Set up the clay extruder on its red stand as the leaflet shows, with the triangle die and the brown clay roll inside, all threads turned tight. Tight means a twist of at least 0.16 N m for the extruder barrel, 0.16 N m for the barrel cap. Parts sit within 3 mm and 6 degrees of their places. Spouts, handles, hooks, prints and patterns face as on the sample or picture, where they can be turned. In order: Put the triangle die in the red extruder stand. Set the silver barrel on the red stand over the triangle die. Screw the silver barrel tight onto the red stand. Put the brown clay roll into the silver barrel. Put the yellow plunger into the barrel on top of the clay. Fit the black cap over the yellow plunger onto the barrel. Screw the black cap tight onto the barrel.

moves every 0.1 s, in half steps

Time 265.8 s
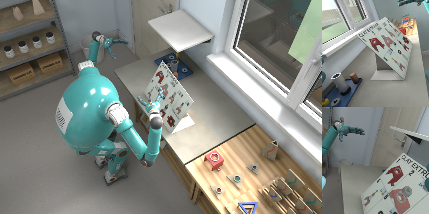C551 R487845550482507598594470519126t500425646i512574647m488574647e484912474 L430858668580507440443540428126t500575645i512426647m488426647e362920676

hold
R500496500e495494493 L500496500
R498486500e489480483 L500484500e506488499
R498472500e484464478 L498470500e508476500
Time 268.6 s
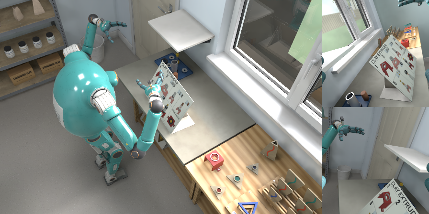C551 R487808550482507598594470519126t500425646i512574647m488574647e472867462 L430821668580507441443540428126t500575645i512426647m488426647e362879670

L498498499 E610551
E621556
E614553
E589542
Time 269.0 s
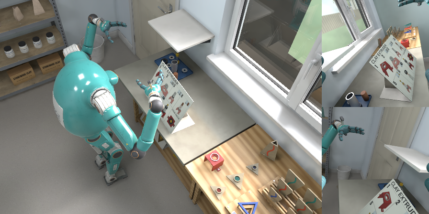C551 R487808550482507598594470519126t500425646i512574647m488574647e472867462 L430821668580507441443540428126t500575645i512426647m488426647e362879670

E554525
hold
hold
hold
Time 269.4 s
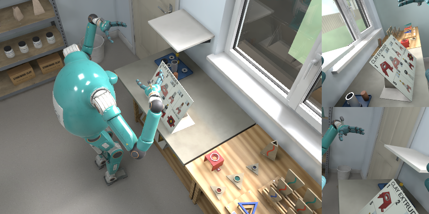C551 R487808550482507598594470519126t500425646i512574647m488574647e472867462 L430821668580507441443540428126t500575645i512426647m488426647e362879670

hold
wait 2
L500496500t500495500i500505500m500505500
Lt500488500i500512500m500512500
Lt500488500i500512500m500512500
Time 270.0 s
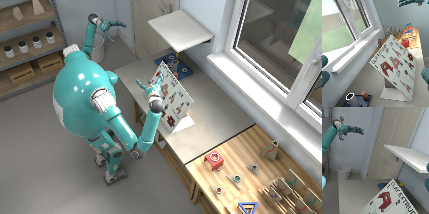C551 R487808550482507598593470519126t500425646i512574647m488574647e472867462 L430820668580507441443540428116t500567646i512434647m488434647e362879670

L500498500t500490500i500511500m500511500
Lt500493500i500511500m500511500
Lt500494500i500511500m500511500
Lt500494500i500511500m500511500
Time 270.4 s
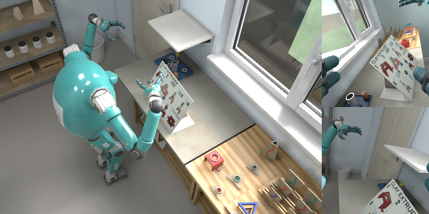C551 R487808550482507598593470519126t500425646i512574647m488574647e472867462 L430820668580507441443540428096t500559646i512445647m488445647e362879670

Lt500494500i500511500m500511500 B504497497
Lt500493500i500511500m500511500 B512490490
Lt500492500i500511500m500511500 B522481481
Lt500491500i500511500m500511500 B530474474
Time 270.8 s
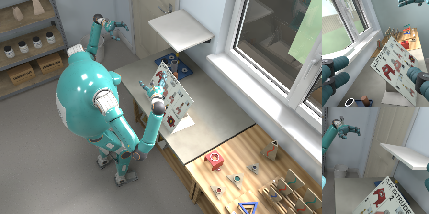C551 R494808545486507599594470515126t500425646i512574647m488574647e475867459 L442820665578506437441540430074t500550646i512459647m488459647e371879670

Lt500491500i500505500m500505500 B536470470
Lt500491500i500505500m500505500 B537469469
Lt500492500 B536470470
Lt500499500i500502500m500502500 B531473473
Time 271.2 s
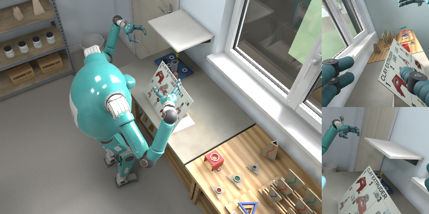C551 R513808532495507600595470507126t500425646i512574647m488574647e486867448 L473820657572507430434540436058t500540646i512465647m488465647e402879668

Lt500492499i500508499m500508499 B524479479
Lt500496500i500501500m500501500 B515487487
Lt500491499i500506499m500506499
Lt500499500i500497500m500497500
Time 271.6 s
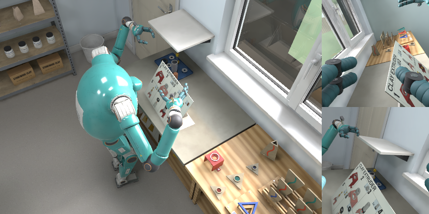C551 R520808526499507600595470503126t500425646i512574647m488574647e490867443 L484820652569507428432540438050t500535646i512468647m488468647e416879666

hold
hold
hold
hold
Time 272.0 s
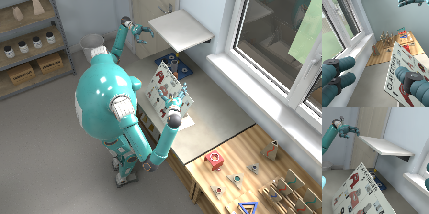C551 R519808527498507600595470504126t500425646i512574647m488574647e490867443 L482820653569507428432540438052t500535646i512466646m488466646e415879666

hold
L499500501500500503500
L497506503495498515500
L493512507492494530500
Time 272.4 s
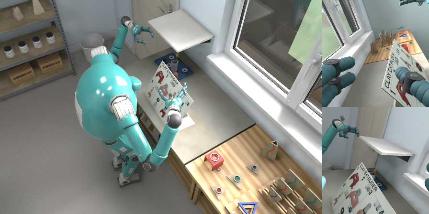C551 R519808527498507600595470504126t500425646i512574647m488574647e490867443 L482821653569510429430533437052t500535646i512466646m488466646e414878667

L484514512490488545500
L477514516492484555500
L477516522496480556500
L482518528501476554500
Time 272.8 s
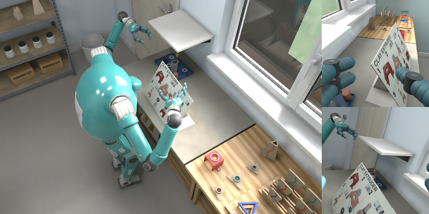C551 R519808527498507600595470504126t500425646i512574647m488574647e490867443 L478825657569532435431505428052t500535646i512466646m488466646e404868675

L491522534507474548500
L495526538510474546500
L499528540513472543500e462432530
L502530542516468540500e453420528
